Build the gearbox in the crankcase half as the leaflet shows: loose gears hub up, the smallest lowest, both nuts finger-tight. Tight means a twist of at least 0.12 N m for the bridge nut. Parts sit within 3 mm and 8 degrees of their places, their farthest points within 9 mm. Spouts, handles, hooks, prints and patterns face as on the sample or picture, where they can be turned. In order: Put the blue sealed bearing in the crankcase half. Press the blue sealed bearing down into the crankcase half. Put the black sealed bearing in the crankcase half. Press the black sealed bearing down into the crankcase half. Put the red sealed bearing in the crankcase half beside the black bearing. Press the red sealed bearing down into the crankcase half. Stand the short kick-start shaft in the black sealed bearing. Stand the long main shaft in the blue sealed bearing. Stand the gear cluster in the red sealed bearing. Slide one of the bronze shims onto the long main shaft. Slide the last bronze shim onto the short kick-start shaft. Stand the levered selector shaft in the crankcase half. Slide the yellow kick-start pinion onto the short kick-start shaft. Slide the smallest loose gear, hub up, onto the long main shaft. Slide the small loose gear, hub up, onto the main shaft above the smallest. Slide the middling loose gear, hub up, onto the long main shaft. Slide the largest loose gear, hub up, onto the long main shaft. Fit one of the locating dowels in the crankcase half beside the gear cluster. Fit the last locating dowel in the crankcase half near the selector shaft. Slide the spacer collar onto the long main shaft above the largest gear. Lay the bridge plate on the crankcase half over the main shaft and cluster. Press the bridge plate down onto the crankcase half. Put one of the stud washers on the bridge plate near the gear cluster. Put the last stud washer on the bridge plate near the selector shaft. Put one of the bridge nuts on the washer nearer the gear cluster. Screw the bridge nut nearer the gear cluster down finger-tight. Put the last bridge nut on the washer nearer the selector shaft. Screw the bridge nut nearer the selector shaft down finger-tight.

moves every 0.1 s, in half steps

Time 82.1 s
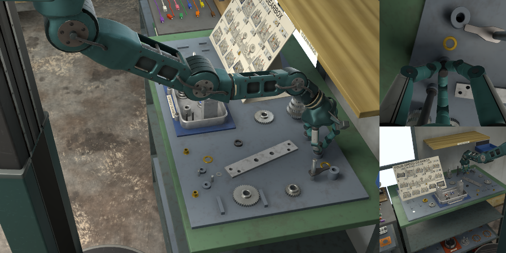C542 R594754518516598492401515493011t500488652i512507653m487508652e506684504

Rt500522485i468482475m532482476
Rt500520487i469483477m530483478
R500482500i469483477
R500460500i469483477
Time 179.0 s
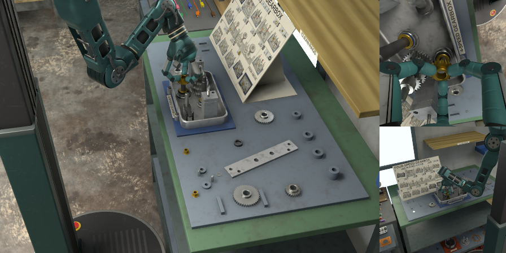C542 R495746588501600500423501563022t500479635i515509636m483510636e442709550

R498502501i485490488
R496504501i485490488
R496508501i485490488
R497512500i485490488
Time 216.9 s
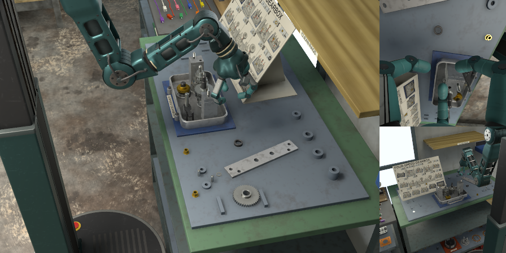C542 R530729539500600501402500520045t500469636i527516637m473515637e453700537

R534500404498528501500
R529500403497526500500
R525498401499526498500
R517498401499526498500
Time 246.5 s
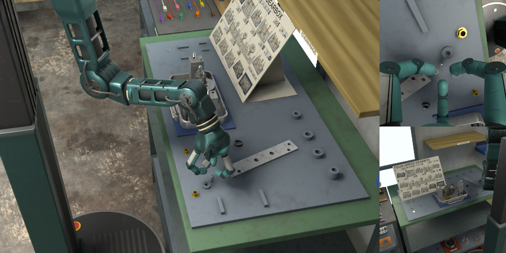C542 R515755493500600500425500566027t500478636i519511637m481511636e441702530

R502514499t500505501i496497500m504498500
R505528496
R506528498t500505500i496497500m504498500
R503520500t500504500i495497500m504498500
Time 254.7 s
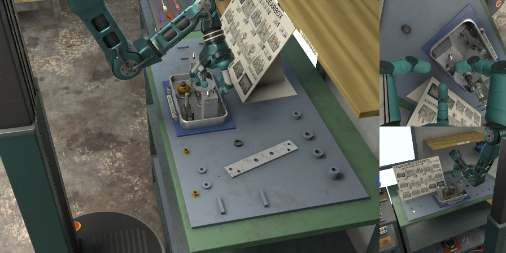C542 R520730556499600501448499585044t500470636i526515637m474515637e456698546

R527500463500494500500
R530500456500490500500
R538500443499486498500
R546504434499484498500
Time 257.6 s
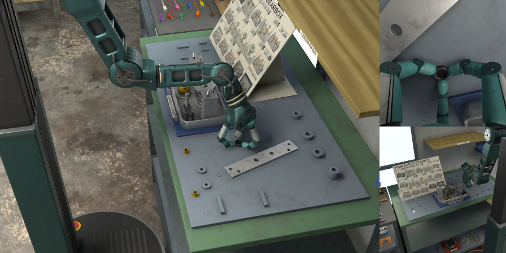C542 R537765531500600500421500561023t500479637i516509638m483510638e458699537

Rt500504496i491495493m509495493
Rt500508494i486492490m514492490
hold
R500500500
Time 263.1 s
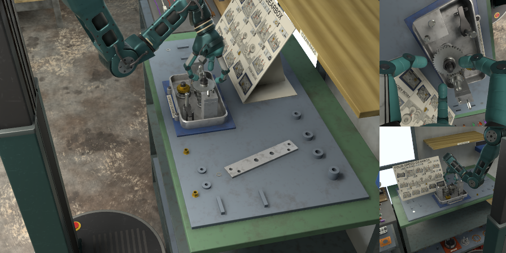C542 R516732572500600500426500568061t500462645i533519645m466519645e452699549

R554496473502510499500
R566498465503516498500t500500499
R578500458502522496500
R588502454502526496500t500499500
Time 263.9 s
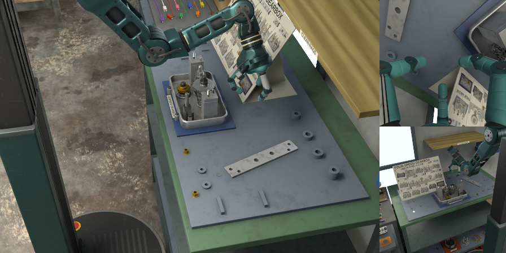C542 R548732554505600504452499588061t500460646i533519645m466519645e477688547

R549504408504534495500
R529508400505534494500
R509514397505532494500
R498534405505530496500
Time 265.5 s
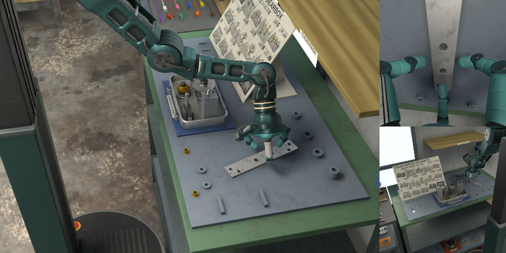C542 R557759517513599508500492600061t500460646i533519645m466519645e486683532

R500522503
R501518502
R500510500499500498500
R498506501
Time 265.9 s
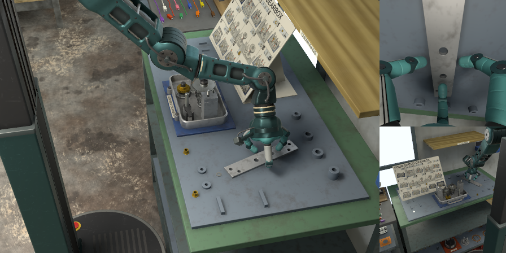C542 R557763517514599507500492600061t500461645i533519645m466519645e487681532

R498506501
hold
hold
R498512501t500503496i495497493m505497493
R498518501t500511491i491495491m509495491
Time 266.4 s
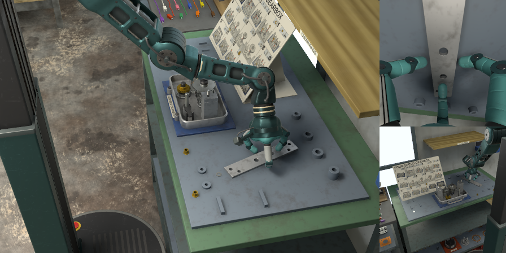C542 R557763517514599507500493600059t500462644i532519644m467519644e488681532

R498520501t500511492i490494492m510494492
R500516503t500508495i502501501m509495496
R500508503t500502503i497498500m501499500
R498504504t500505503i487493495m507496497
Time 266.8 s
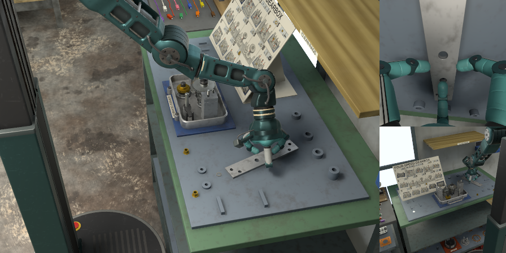C542 R557765516514599507500493600043t500469638i529517639m478513637e489680532

Rt500512498i478488487m514492491
Rt500515496i477487486m516491490
Rt500518493i473485481m516491488
Rt500521486m509495494
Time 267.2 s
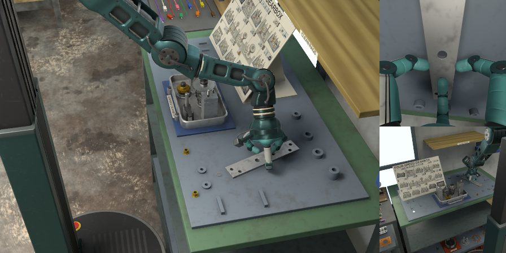C542 R557764517514599507500493600032t500467641i527516639m492504627e489680532

R498506501t500521484m504498498
R498492501m499500502
R498470501501498502500
R498444504500492500500
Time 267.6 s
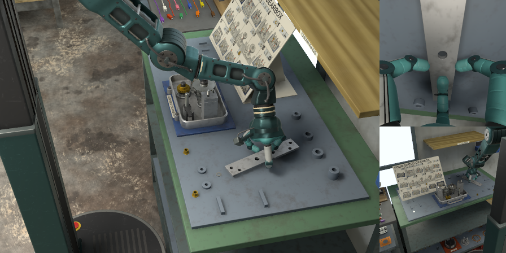C542 R557762517513599507500493600029t500467639i527516639m496502626e486682532

R493426507500484500500
R486410518498474501500
R476400532500466503500
R464404553500460503500
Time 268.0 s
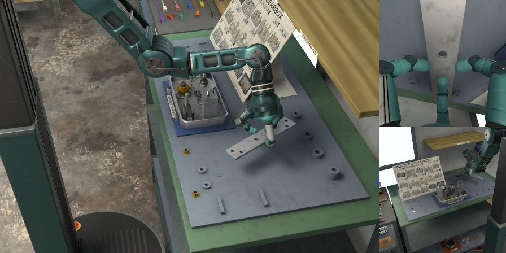C542 R554743521511599509482493598030t500468639i527516639m495503626e478688534

R454416570498454501500
R442436584498448501500
R436454593500446503500
R433472598500446503500
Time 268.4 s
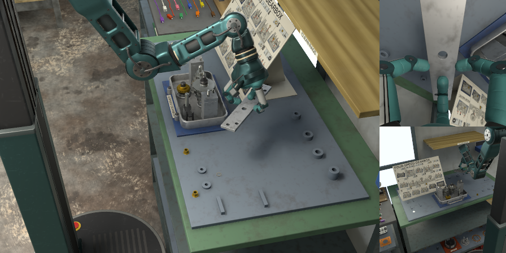C542 R543729536507599511451494587030t500468639i527516639m495503626e467694539

R431486599501446502500
R429494600504448502500
R431498602504450502500
R432500601503454500500
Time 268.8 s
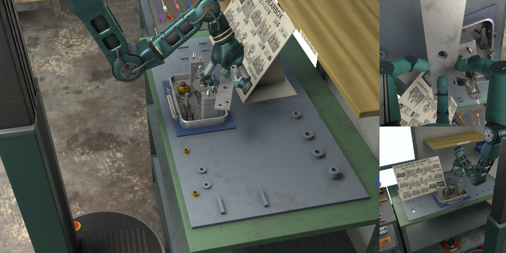C542 R526727560501599513418493558030t500468639i527516639m495503626e456699544

R436500596503458500500
R442500584503468500500
R452502570503476500500
R466504552503484500500
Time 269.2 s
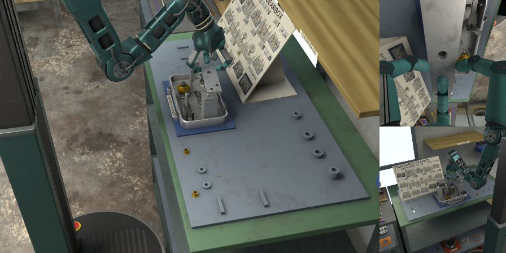C542 R513727579498599514407493535030t500468639i527516639m495503626e449700546

R477508534503492500500
R489506515
hold
hold
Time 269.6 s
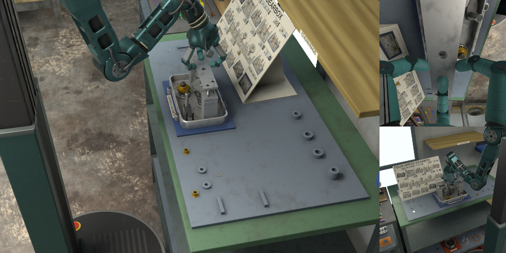C542 R510728583497599515405493531030t500468639i527516639m495503626e447701547

R502504499500498503500
R500510497499496506500
R500514497t500520488i473484480m501500500
R502514499
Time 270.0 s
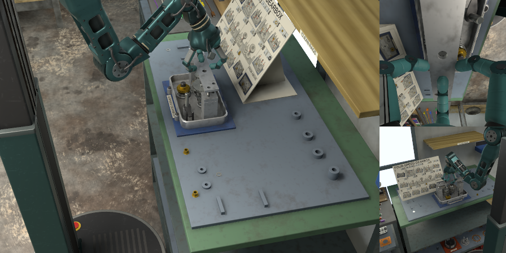C542 R510730583494599514405490530030t500468639i527516639m495503626e448701546

R500516500
R500520500
R499522498t500516492i473484479
R499524498
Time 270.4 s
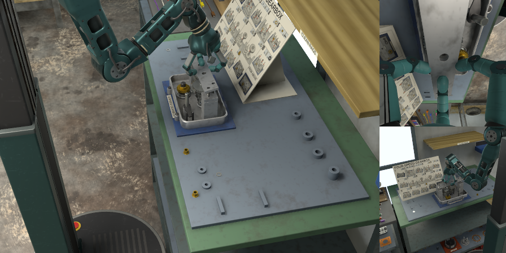C542 R510733583495599514405491530027t500472634i528516639m496502626e447701546

R496528498t500514496
R495532496t500515494i473484480
R496524498
R495522496500500500500
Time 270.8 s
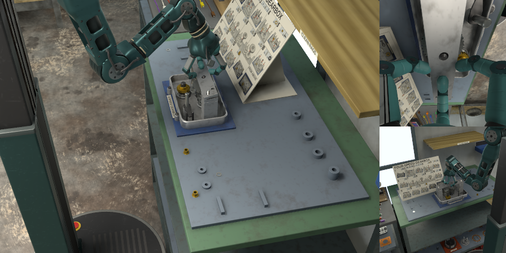C542 R510736583495599514405491530027t500471634i527516639m496502626e445701545

R495524496
hold
R498514497
R499506498
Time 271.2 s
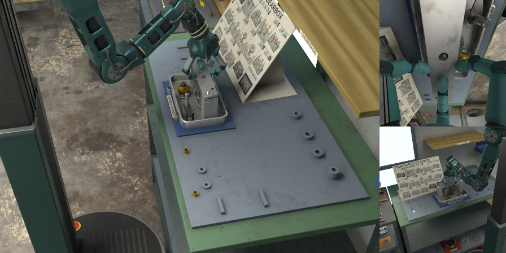C542 R510736583496599514405491530027t500471634i527516638m496502626e445701545

R499504498
hold
hold
Rt500508497i485491492
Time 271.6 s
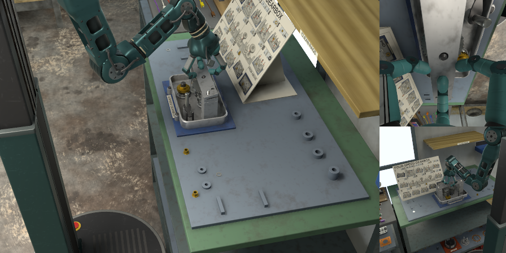C542 R510736583495599514405491530027t500471634i527516639m496502626e445701545

R499504498t500500499i499500500
R499502498t500499501i501500502m499501500
R499502498t500500502i501501503m498501500
R499502498t500499504i502501504m497502500
Rt500498505i502501505
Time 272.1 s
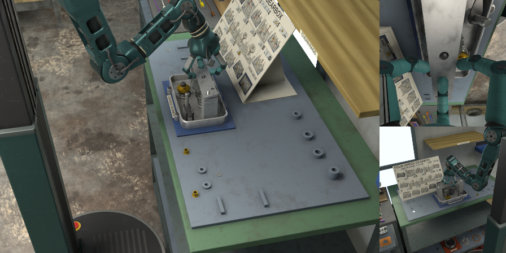C542 R510736583495599514405491530031t500469636i529517641m494503626e446701545

Rt500493511i507504510m488507505
Rt500492510i508505510m481511510
Rt500495506i505503504m479512514
Ri499500498m483510513
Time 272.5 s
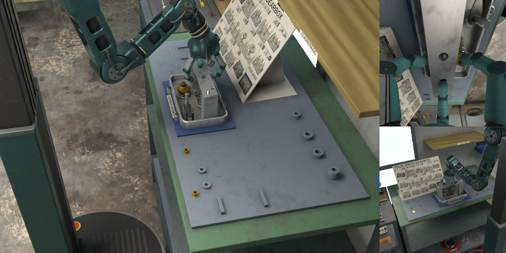C542 R510736583495599514405491530052t500461647i537522652m482511632e445701545

Rt500498500i496498494m483510512
Rt500502496i496498493m482510511
Rm480511511
Rm478513510
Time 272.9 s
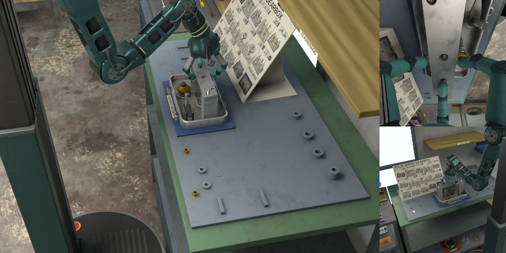C542 R510735582496599515405491530051t500463643i532519644m477513638e445701545

Rm477514510
Rm475514510
Rm473515510
Rm472516509
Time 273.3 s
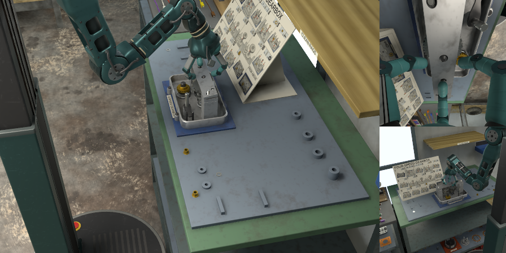C542 R510734581496599516405491530052t500463643i532519643m475514640e446701545

Rm471517509
Ri499500499m475514506
R495508514t500506494i496497493m494503499
R495498514m498501497
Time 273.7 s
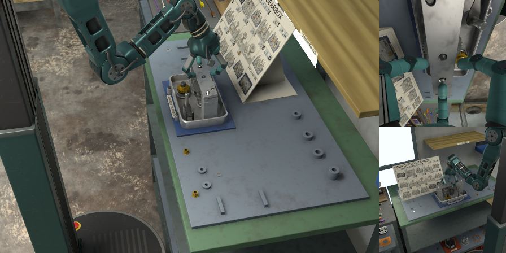C542 R510734582495599516405490530054t500466640i530517640m467519641e446701545

R500486510i496498495
R502470503t500498501i496498498m506497496
R503470498494500499500t500496503i496498499m504497498
R506478495492500499500i496497500m504498499
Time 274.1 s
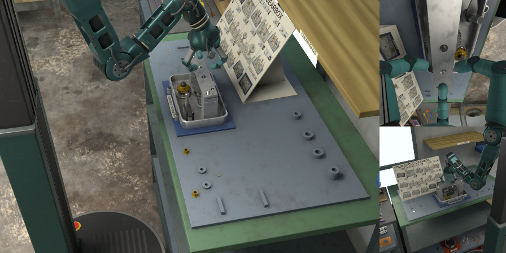C542 R510730583495599513405491530047t500466639i526515636m473515637e448700547

R509488496490500497500i496498500m505497500
R512496499489500495500i496498500
R511502502489500495500i496498500m504498500
R510504500490500497500i496498500m505497500
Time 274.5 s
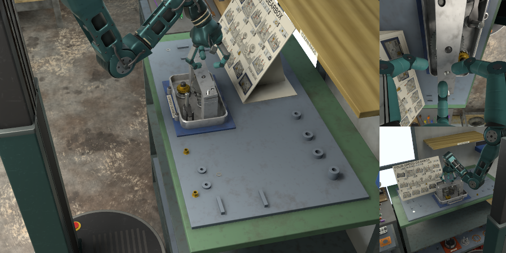C542 R512728582498600505405496531041t500465640i521512636m478513637e450700549

R508506497492500496500i496498500
R508508497493500497500i496498500m504497500
R503510498i496498500m505497500
R501510502i496498500
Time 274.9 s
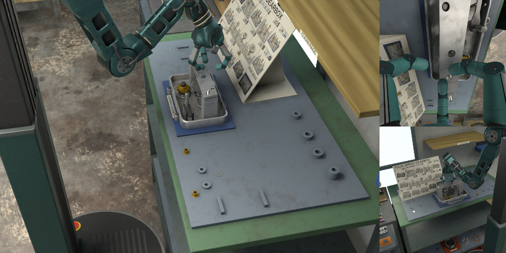C542 R514730582499600501405499531032t500465640i517510636m484509637e450699550

R500512500i496498500m505497500
R500512500i496498500m505497500
R500512500i496498500m505497500
R500512500i496498500m505497500
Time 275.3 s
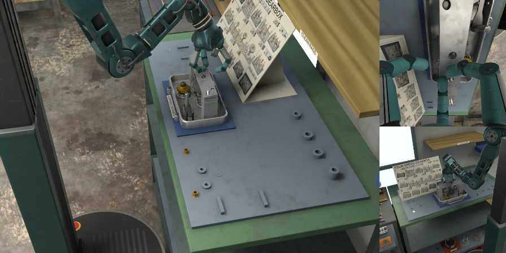C542 R514732582499600501405499531025t500465640i513507636m489507637e449700549

R500510500i496498500m505497500
R500510500499500498500i496498500m505497499
R500510500i496498500m505497499
R500510500i496497500
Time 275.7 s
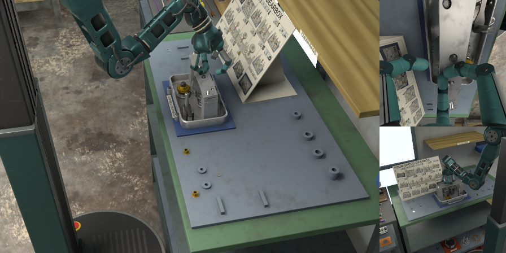C542 R514735582500600500405500531018t500465640i508505637m494503636e449700549

R499512498i495497500m502499500
R496514498t500505497i497498498m503498498
R496516498t500513492i489494490m511494490
R496522498t500519488i482489481m519489481
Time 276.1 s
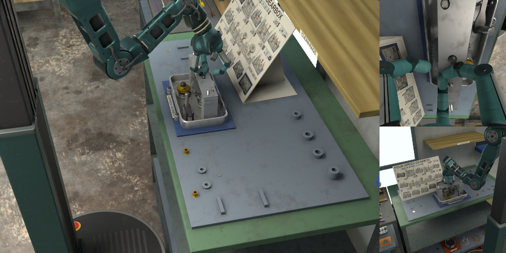C542 R514736582501600500405501531010t500473635i507504635m495503635e448700549

R494522499t500519488i478487476m523487475
R496518498t500515491i475485475m523486475
R497512500t500508498m523487476
R501500502t500496510i498499502m500500502
